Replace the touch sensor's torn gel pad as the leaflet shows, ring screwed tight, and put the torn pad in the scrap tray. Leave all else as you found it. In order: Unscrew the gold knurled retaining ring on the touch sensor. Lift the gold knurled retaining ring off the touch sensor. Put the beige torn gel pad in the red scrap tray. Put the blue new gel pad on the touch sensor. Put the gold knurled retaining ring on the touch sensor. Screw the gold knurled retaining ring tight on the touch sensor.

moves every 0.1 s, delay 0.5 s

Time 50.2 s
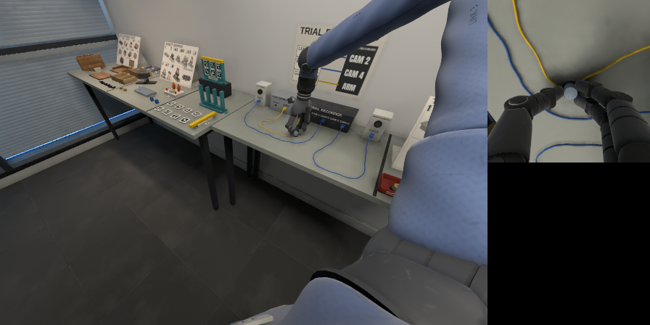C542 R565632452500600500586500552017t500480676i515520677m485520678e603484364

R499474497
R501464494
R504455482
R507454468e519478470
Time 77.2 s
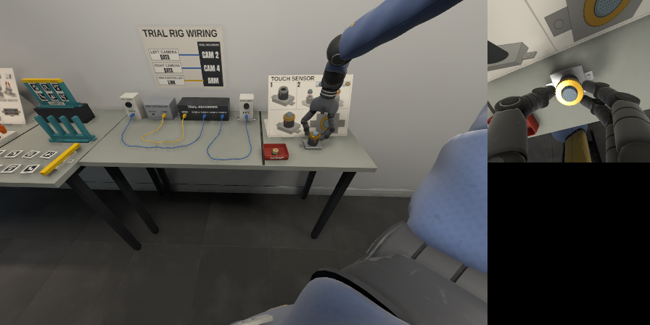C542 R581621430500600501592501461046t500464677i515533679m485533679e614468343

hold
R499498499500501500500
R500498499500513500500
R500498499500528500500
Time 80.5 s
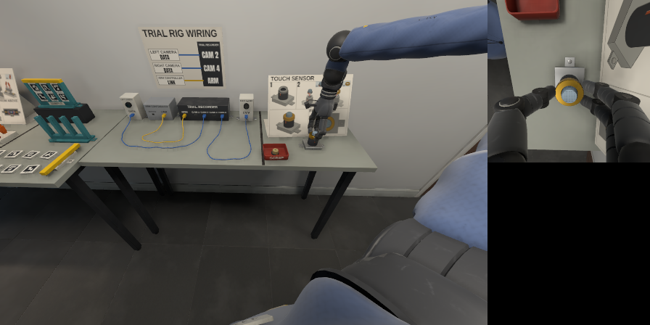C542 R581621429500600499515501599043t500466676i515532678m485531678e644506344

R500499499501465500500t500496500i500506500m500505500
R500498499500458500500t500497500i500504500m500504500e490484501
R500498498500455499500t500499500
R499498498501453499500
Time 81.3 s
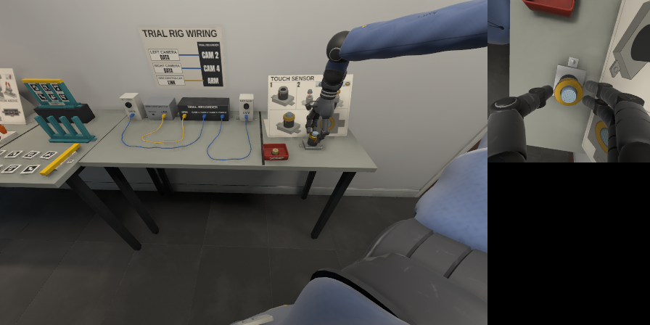C542 R581621429499600499480501598056t500460677i515538678m485538678e641501344

R499498499501450500500
R499498499501450500500
R500498499500451500500
R500498499500451500500
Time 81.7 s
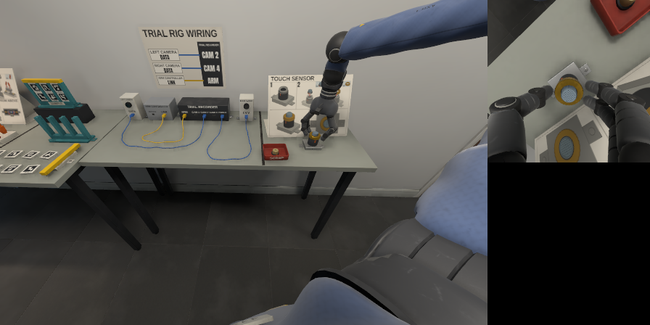C542 R582621430500600500421500561056t500460677i515539678m485539678e638494344

R499498499501451500500
R499498499501450500500e484484501
R499498499501450500500
R499498499501450500500
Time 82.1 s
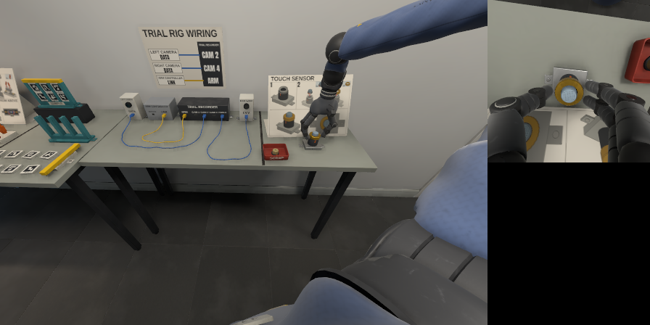C542 R582621430500600500401500489056t500460677i515539678m485539678e633487343

R499498498500450500500
R500498498500451500500
R499498499501451500500
R499498499501450501500
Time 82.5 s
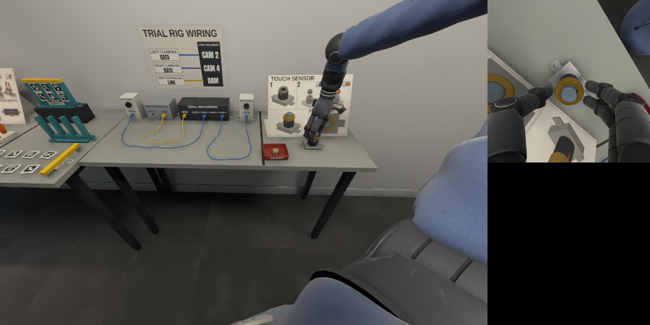C542 R582621430500600500435500424056t500460677i515539678m485539678e626480343

R499498498500450500500e478486504
R499498498501449500500t500503500i500497500m500498500
R499498498501455500500t500511500i500489500m500489500e495499502
R500498498500463500500t500512500i500488500m500488500e511510502
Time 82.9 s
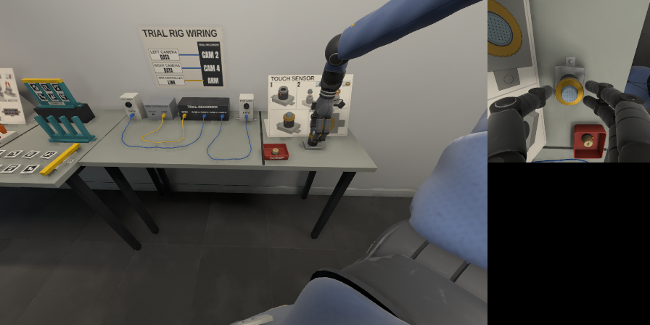C542 R582621430501600500505500400056t500460677i515539678m485539678e619472343

R501499499500479501500t500501500i500499500m500499500
R500498499t500503498i500498498m500500499
R499498499500501500500t500508497i500495498m500496498
R499498499500504499500t500512497i500493498m500493498
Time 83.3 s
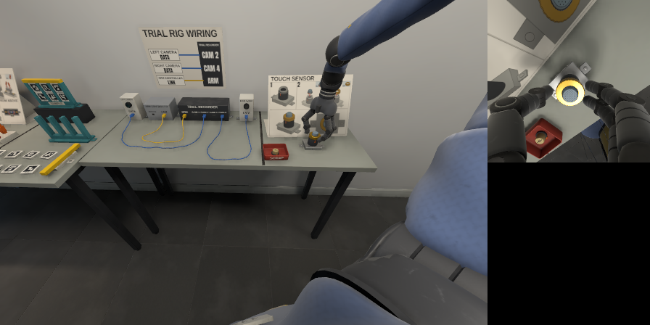C542 R581621430500600500572500431055t500460677i515538678m485538678e610465343

R499498499500515500500t500510497
R500498499500529500500t500511497i500491498m500490498
R500498499500540500500
R500498499500547500500
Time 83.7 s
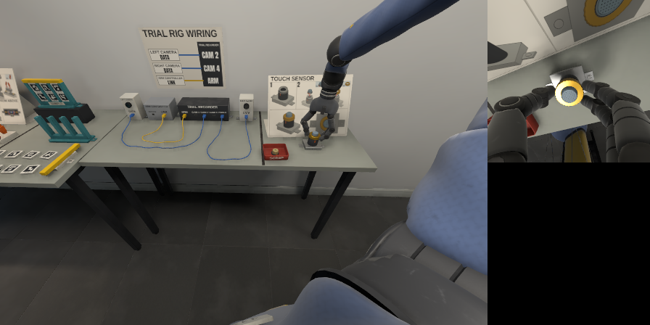C542 R581621430499600500592501461045t500465677i515533678m485533678e612467343

R500498499500550500500m500491498
R500498499500551500500
R499498499500551500500
R499497499499551500500
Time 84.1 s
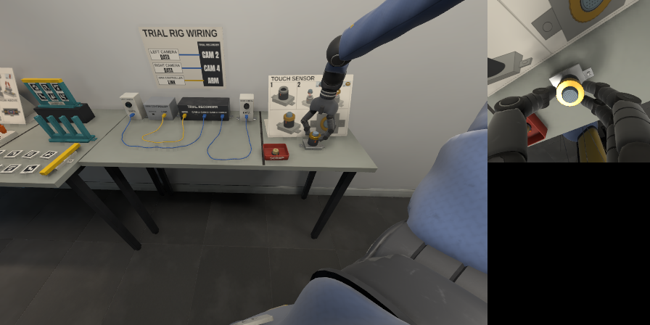C542 R582621430500600500580500440043t500467676i515533678m485533678e615469343

R499498499499551500500
R499498499500550499500
R499497498500549499500
R499497499500549500500
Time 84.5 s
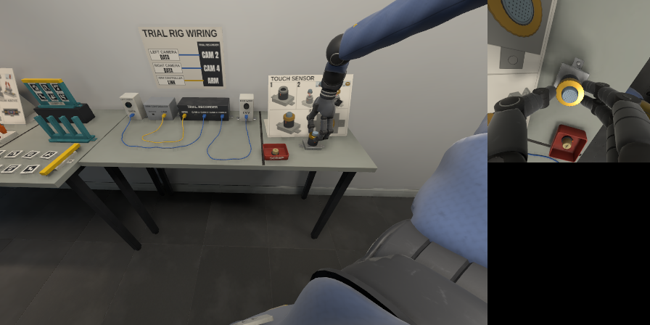C542 R582621430500600500519501402042t500467676i515532678m485533678e624477343

R499497499500549501500
R499497499500549501500
R499497499499549500500
R498497499499549500500
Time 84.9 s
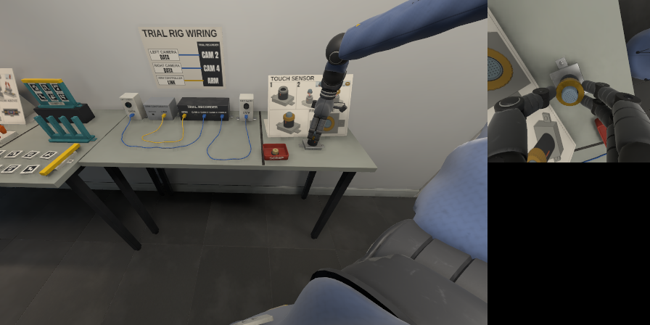C542 R582621430500600500445500416042t500467676i515532678m485533678e630484343

R498497499500549500500
R499497499500548500500
R499497499500548500500
R499497500500549500500
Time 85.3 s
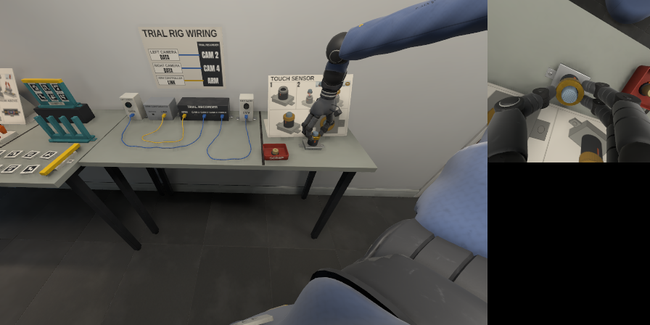C542 R582621430500600500403500475042t500467676i515532678m485532678e636492343

R499497500500549500500
R499497500500549500500
R499497500500549501500
R499497500500547501500
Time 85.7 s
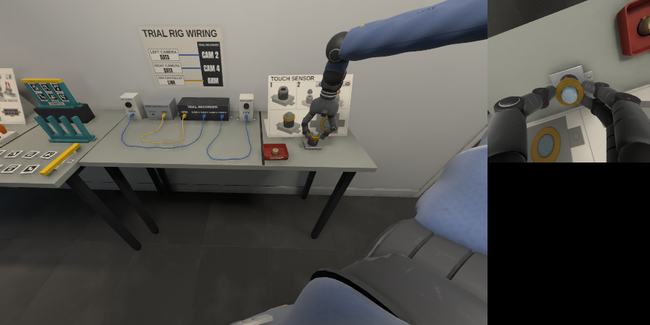C542 R582621429500600500412500547043t500467676i515532678m485532678e640498344

R499497500500541500500e497496501
R499497500500532500500
R499497500500518500500
hold
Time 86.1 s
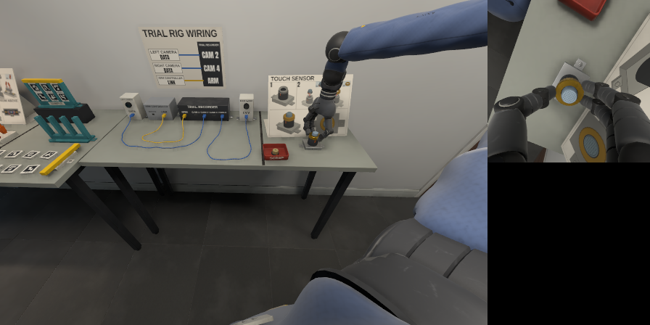C542 R582621429500600499459501591043t500466676i515532678m485532678e642503344

hold
R500498499500500500500
hold
hold
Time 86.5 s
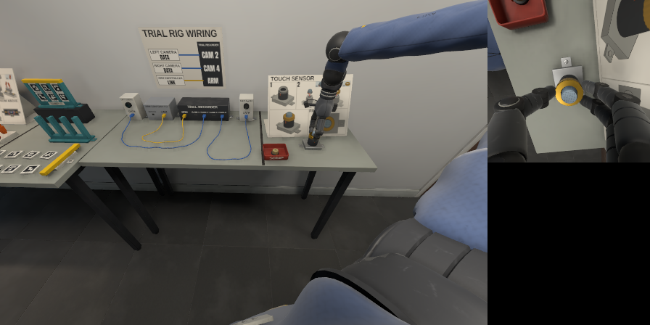C542 R581622429500600499528501596043t500466676i515531678m485532678e643503344

hold
hold
R499497499501497500500t500507498i500496499m500496499
R499497499501495500500t500501500i500499500m500499500
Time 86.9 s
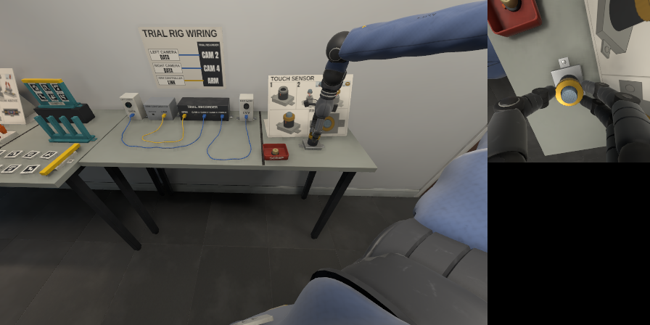C542 R581622429499600499533501594043t500466676i515531678m485531678e643504344

R499497499501492500500t500499500i500501500m500501500
R499497499500486500500t500497500i500503500m500503500
R500498499500475499500t500497500i500504500m500504500
R500498499500465499500t500496500i500505500m500505500
R500498499500458500500t500496500i500505500m500504500
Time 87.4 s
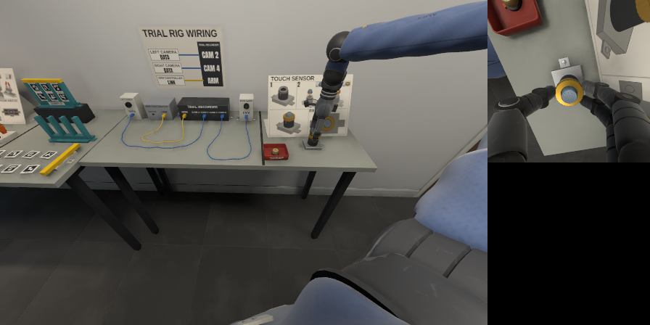C542 R581621429499600500531501595043t500466676i515531678m485532678e643504344

R500498499501455500500t500498500m500503500
R500499499501453500500
R500498498500452500500
R500498499500452500500
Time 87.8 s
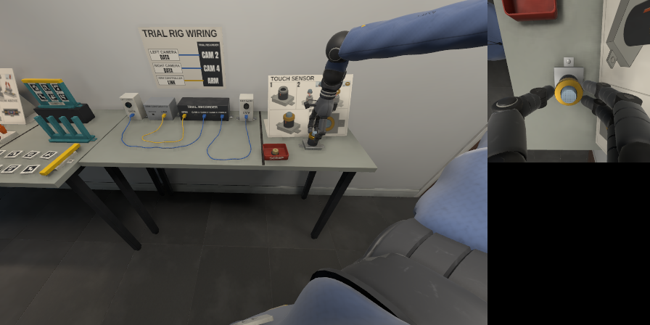C542 R581621429500600499503501600050t500462676i515535678m485535678e642502344

R499498499501452500500
R499498499501451500500
R500498499500450500500
R500498499500450500500
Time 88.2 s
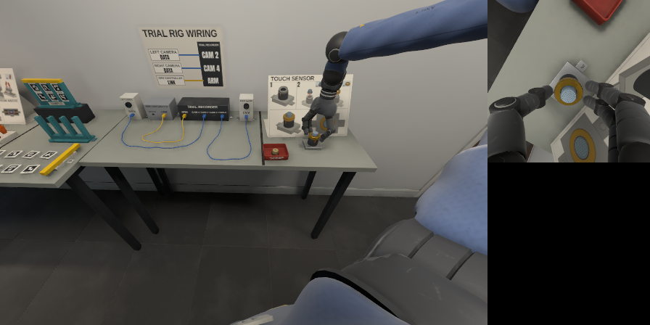C542 R582621430500600500438500579056t500460676i515539678m485538678e639497344

R499498499501450500500
R499498499501450500500
R499498499501450500500
R499498499501451500500
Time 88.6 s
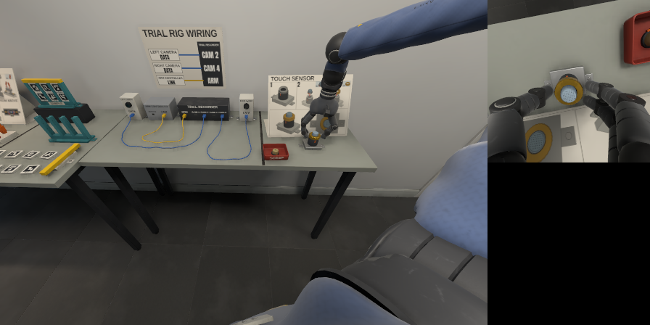C542 R582621430500600500401500516056t500460676i515539678m485539678e635490343

R500498499501450500500
R500498499500450500500
R499498498500451500500
R499498498501451500500
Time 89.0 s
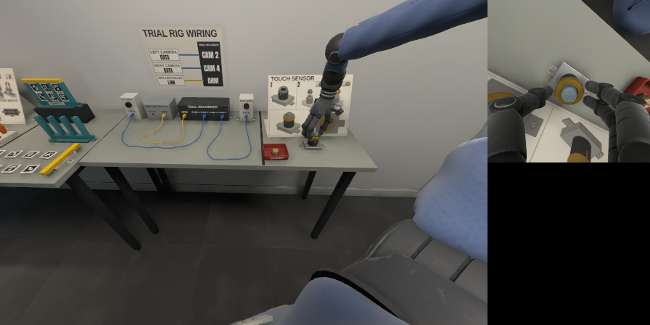C542 R582621430500600500417500444056t500460676i515539678m485539678e629483343

R499498498501451500500
R499498498501450500500
R499498498501449500500e477486504
R499498498500450500500t500503500i500497500m500497500
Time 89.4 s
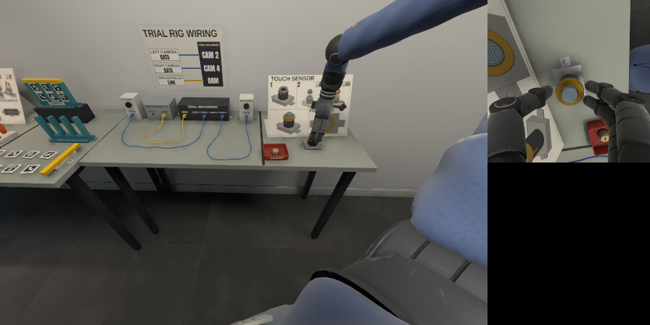C542 R582621430500600500479500402056t500460676i515539678m485539678e623476343

R499498499500456500500t500512500i500489500m500489500e497501503
R500498499501465501500i500488500m500488500e520516501
R501499498501480501500t500501500i500499500m500499500e524519501
R500498499500495500500t500505498i500496499m500497499e516515503
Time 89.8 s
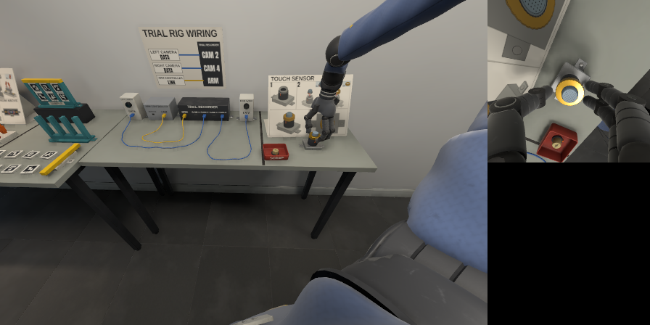C542 R581621430500600500552500414056t500460676i515539678m485539678e615469343

R499499500500502499500t500514495i500492497m500493497e511514504
R499499499500505500500t500519494i500487496m500487496e511513503
R499498499500516500500e513514503
R500498499500530500500t500519494i500485496m500485496
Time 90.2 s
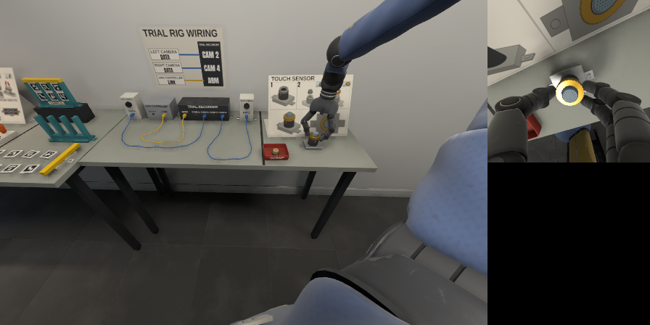C542 R582621430499600500591501459044t500466677i515533679m485532678e613467343

R500497499500540500500
R500497499500546500500m500485497
R500497499500548500500
R500497499500549500500
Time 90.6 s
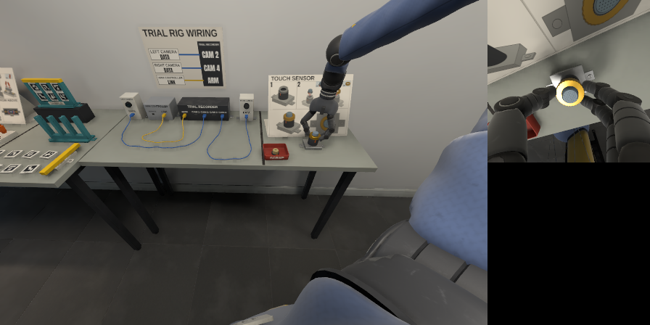C542 R581621430500600500589500455043t500467676i515533678m485532677e619472343

R500498499500549500500
R499498499500549500500
R499497499500550500500
R499497499500549500500
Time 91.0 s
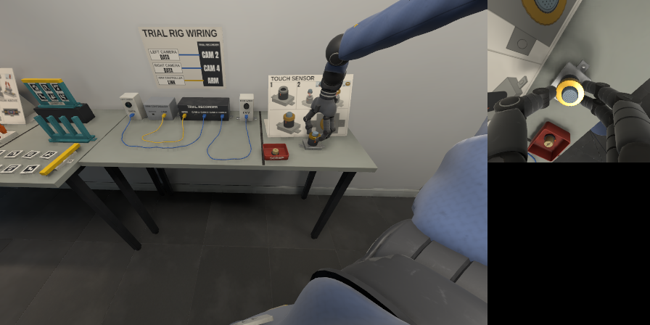C542 R581621430500600500546500411042t500468676i515533677m485532678e625478343

R499498499499546500500
R499497499499543500500
R499497498500544500500e503508503
R499497498500547500500
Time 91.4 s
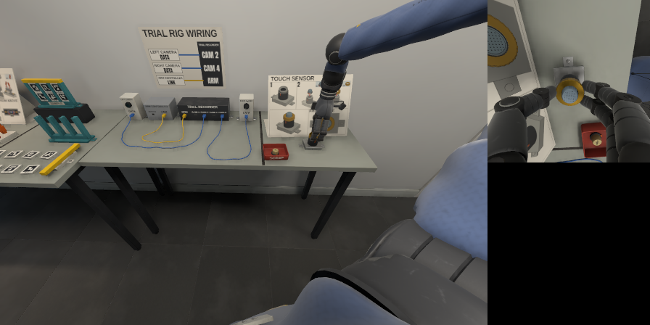C542 R582622430500600500473500404042t500468676i515533677m485532678e632486343

R499497499500549500500
R499497499500548500500
R498497499500548500500
R498497499500549500500
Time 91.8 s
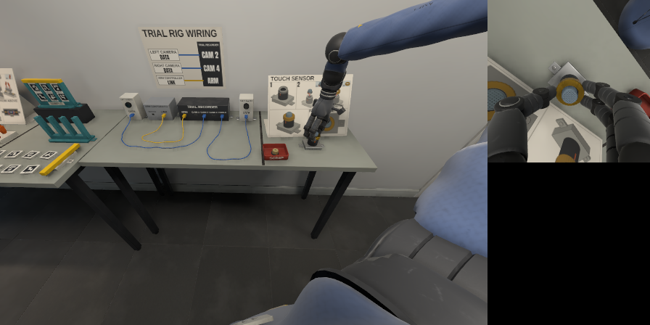C542 R582622430500600500418500443042t500468676i515533677m485532678e636492344

R498497499500547500500
R498497500500542500500
R498497500500537501500
R498497500500531501500
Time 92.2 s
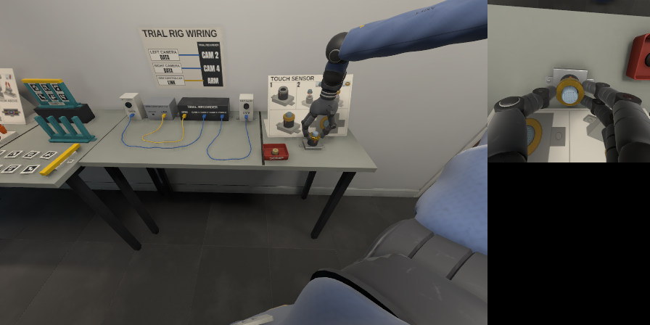C542 R582622429500600500401500513042t500467676i515532678m485532678e639497344

R499497500500525500500e498500502
R499497500500521500500e493491502
R498497500500519500500
R499497500500518500500
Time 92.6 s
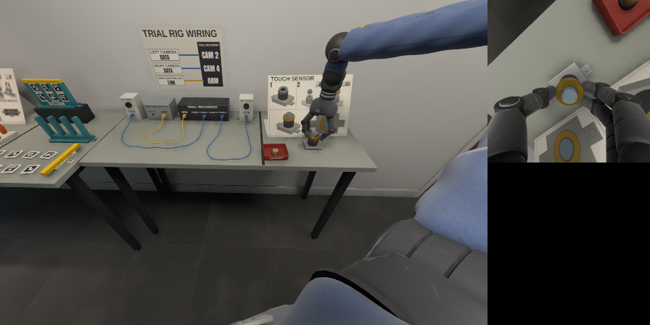C542 R582622429501600500431501572042t500467676i515532677m485531678e641501344

R499497500500518500500
R499497500500519501500
R499497500500519501500
R499497500500519500500
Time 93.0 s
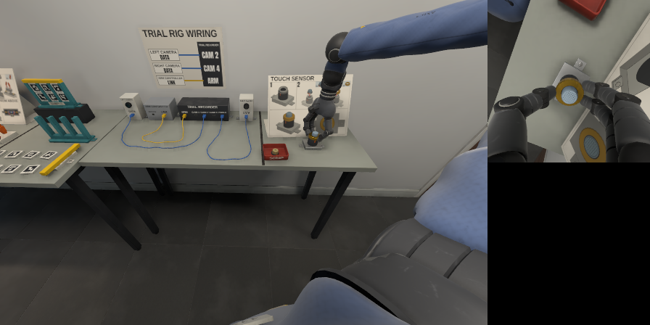C542 R582622429500600499462501593042t500467676i515532677m485531678e641501344

R499497500500519500500t500519494i500489497m500486496
R499496500500519500500
R500497500500519500500
R500497500500519500500
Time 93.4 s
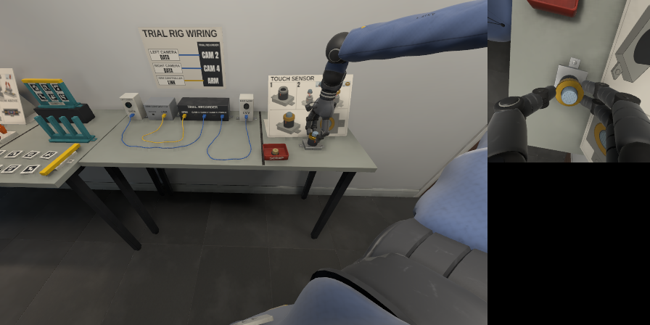C542 R581622429499600499489501599041t500467676i515531677m485531678e642502344

R499497500500515500500
hold
hold
R500498498500500500500
